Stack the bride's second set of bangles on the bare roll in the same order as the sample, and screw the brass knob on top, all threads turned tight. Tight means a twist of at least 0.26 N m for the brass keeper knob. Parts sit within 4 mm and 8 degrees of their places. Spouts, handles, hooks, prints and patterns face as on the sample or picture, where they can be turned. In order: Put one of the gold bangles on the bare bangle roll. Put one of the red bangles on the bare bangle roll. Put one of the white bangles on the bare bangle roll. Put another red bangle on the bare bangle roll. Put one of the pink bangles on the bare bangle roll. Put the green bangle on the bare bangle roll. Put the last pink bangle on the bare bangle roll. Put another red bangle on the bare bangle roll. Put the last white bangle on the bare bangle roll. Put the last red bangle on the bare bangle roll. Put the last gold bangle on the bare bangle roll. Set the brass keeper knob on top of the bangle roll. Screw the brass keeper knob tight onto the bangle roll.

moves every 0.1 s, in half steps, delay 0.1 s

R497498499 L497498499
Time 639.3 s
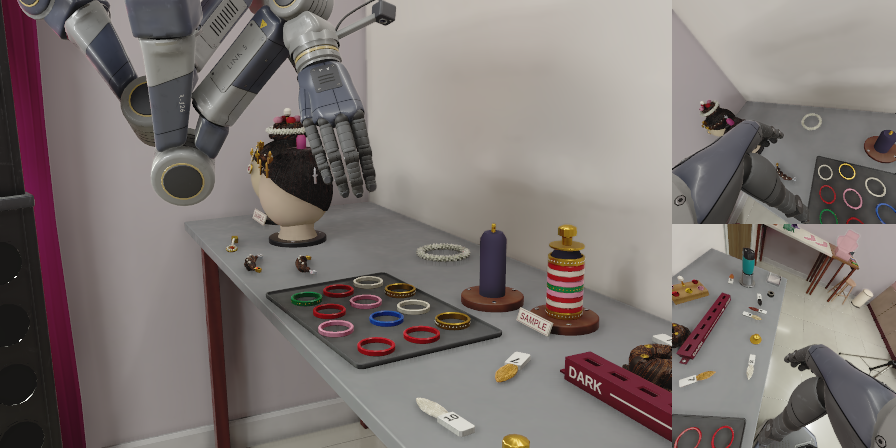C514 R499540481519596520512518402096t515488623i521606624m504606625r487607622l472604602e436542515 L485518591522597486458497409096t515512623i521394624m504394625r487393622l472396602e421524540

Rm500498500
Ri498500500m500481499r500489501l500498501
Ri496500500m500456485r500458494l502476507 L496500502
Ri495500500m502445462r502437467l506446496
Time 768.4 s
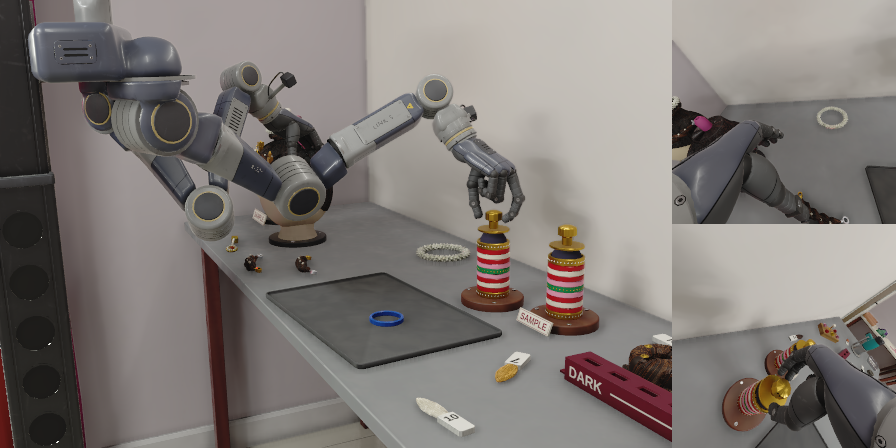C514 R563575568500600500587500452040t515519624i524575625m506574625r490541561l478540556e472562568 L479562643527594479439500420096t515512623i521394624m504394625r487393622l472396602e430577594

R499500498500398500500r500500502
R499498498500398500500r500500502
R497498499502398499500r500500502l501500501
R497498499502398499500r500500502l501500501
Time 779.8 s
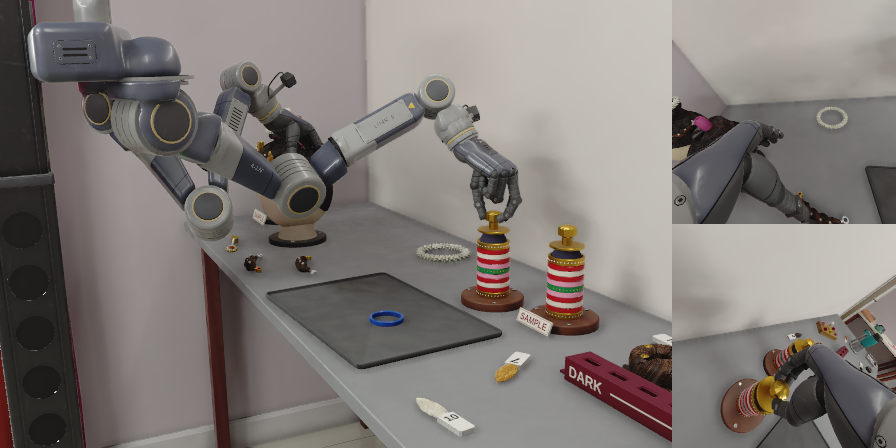C514 R563575567500600500575500434021t513527624i525562626m506563625r490541557l479540552e473560569 L479562643527594479439500420096t515512623i521394624m504394625r487393622l472396602e430577594

R497500499498568501500t505517496r499501499l500501499
R499498498498542501500
hold
R499498498501504502500t506517496r500502499
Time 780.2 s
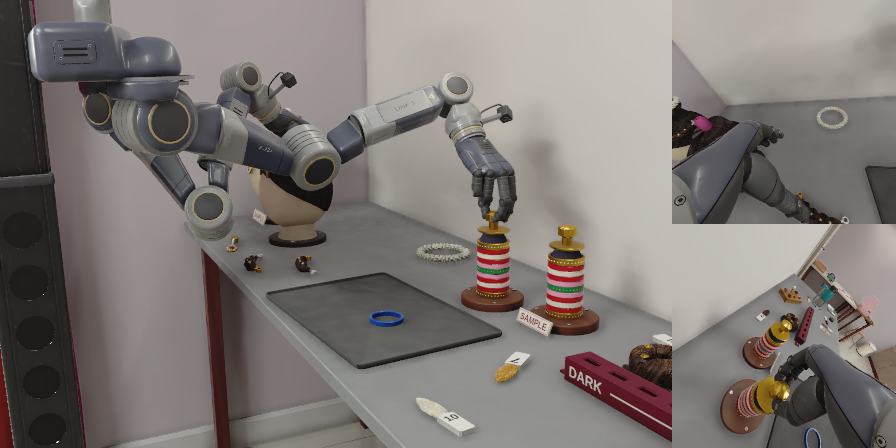C514 R563575567501600499539499408021t513527624i525562626m505563625r490542556l478541551e480547568 L479562643527594479439500420096t515512623i521394624m504394625r487393622l472396602e430577594

hold
hold
R498500501500496500500t504510498i498494498m500496499
R496500502500492500500t500502500i500499500m500499500r500499500
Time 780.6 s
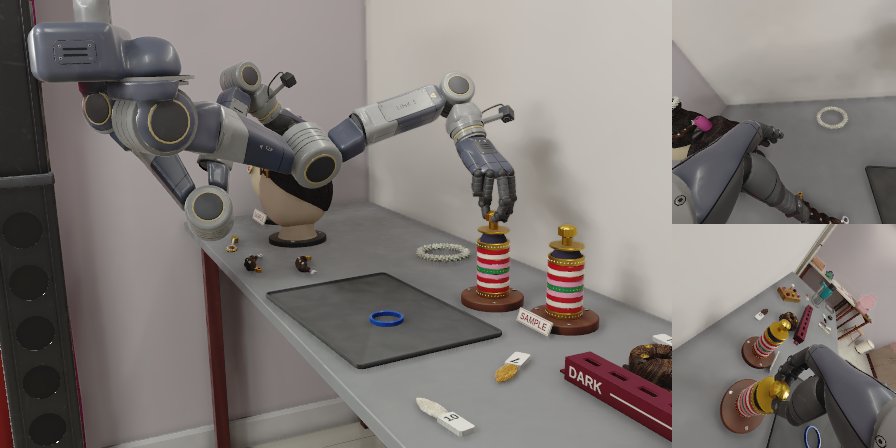C514 R563575567500600499539499408021t514526624i525562626m505563625r490543556l478542551e481546568 L479562643527594479439500420096t515512623i521394624m504394625r487393622l472396602e430577594

R496500502501490502500t500499500i500501500m500501500
R498500501501488502500t500497500i500502500m500502500
R498500501500478500500t500496500i500503500m500504500
R498500501500464500500t500494500i500508500m500506500r500500502l500499501
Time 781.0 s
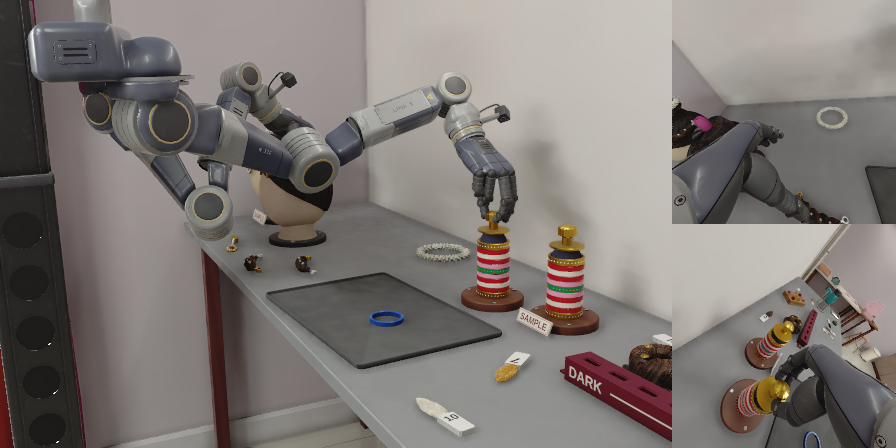C514 R563575567500600500546500411026t514524625i525565626m505565625r490542556l478542551e479549569 L479562643527594479439500420096t515512623i521394624m504394625r487393622l472396602e430577594

R496498502500436500500t501495500i500510499m500509500r500499504l500499503
R497498499500412500500t501498500i499507499m501506500
R496498497500402500500r500499506l501499506
R496498497500398500500i499500500r500500504l500500504e484536488
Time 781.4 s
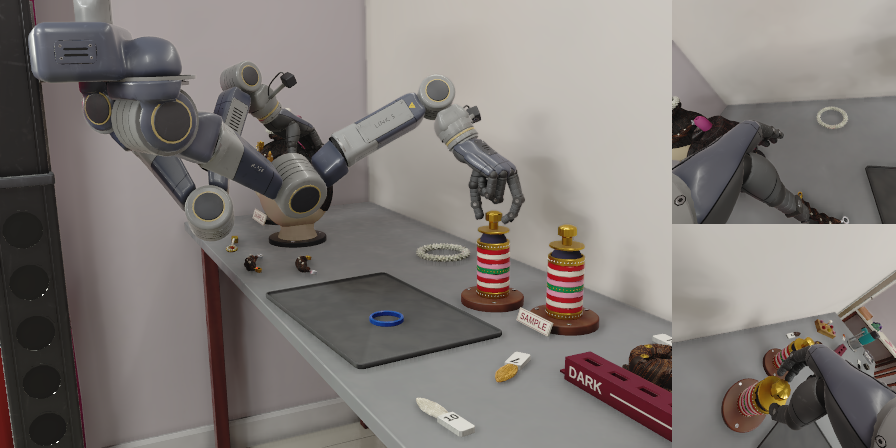C514 R563575568500600500584500447039t514519625i524574625m506573625r490541560l478540554e473560568 L479562643527594479439500420096t515512623i521394624m504394625r487393622l472396602e430577594

R499498498500398500500r500500503l500500503
R499498498500398500500r500500502l500500502
R497500499500398500500r500500502
R497500499500398500500
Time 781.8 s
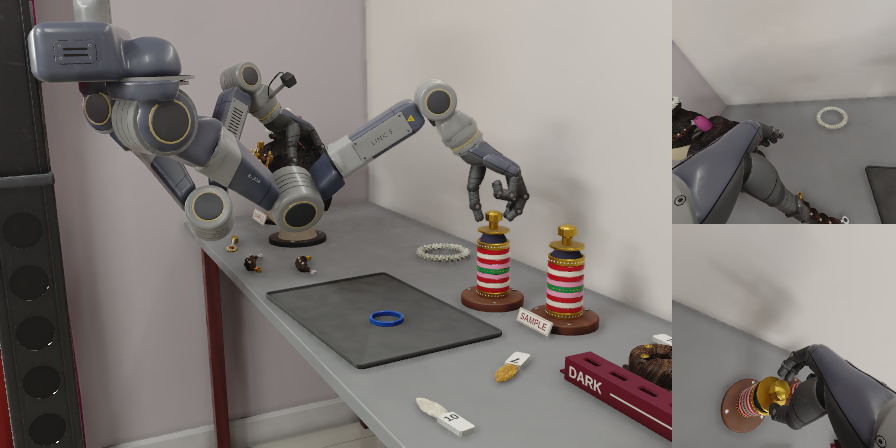C514 R563575568500600500598500520039t514520625i524574625m506574625r490541564l478540558e473565564 L479562643527594479439500420096t515512623i521394624m504394625r487393622l472396602e430577594

R497498499500398500500r500499501
R497498499500398500500t501505500i500496500m500496500r500499501l501499501
R497498499501398502500t501506500i500495500m500495500
R496498500501402502500t500506500i500495500m500495500e558430448
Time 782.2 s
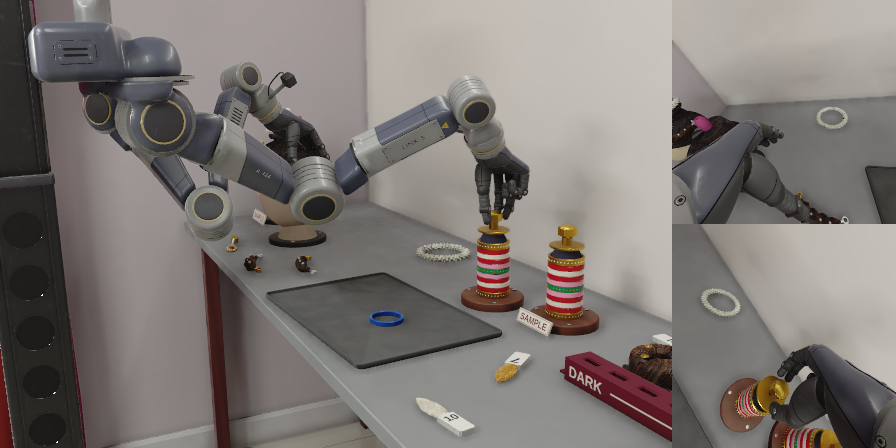C514 R564575567500600500558500582035t515522625i524572625m506571625r490540566l479539559e483560556 L479562643527594479439500420096t515512623i521394624m504394625r487393622l472396602e430577594

R496498500502424499500t500505500i500495500m500495500
R496498502502452499500t500505500i500495500m500495500
R496498502500482500500t500500499i500495500m500495500
R496498502500506500500i500494500m500495500
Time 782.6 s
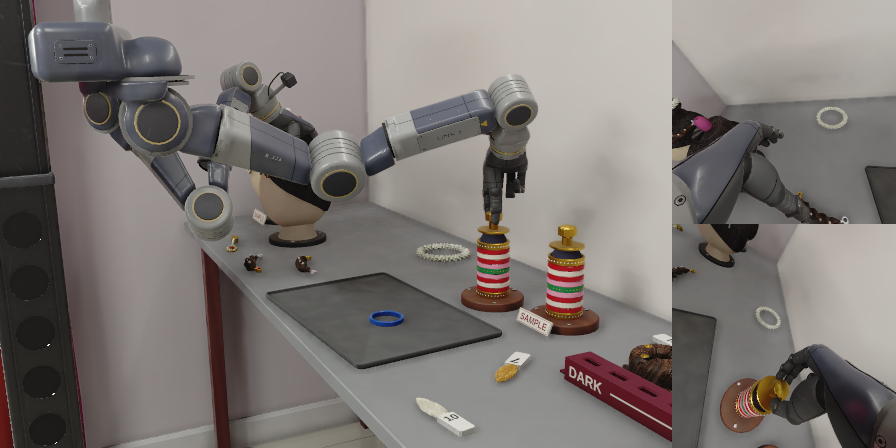C514 R564575567500600500513500599024t515526625i524566626m506565626r490540566l479539560e492548547 L479562643527594479439500420096t515512623i521394624m504394625r487393622l472396602e430577594

R496498502500522500500t500506499i500498499m500498499
R497498499500536500500t501514497i499497498m500497498r500500498l500501498
R497498499498564501500t502520495i499495498m500495497r500500497l501500497
R498498501498590501500i499493498m499493497r500500497l501500497
